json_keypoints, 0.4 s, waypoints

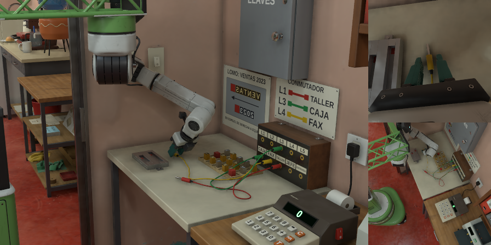R 689 211 20, 0 68 -74, 100 1 1, 33. Base. Camera -307 -1335 664, 54 80 -27, 83 -56 0
{"arm": {"points": [689.0, 129.9, 108.5, 662.7, 210.7, 19.8, 715.3, 211.2, 20.2]}, "base": [0.0, 0.0, 0.000]}

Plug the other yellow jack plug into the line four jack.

{"arm": {"points": [689.3, 129.6, 108.6, 679.3, 210.6, 20.1, 699.3, 210.8, 20.2]}, "base": [-0.1, 0.1, 0.000]}
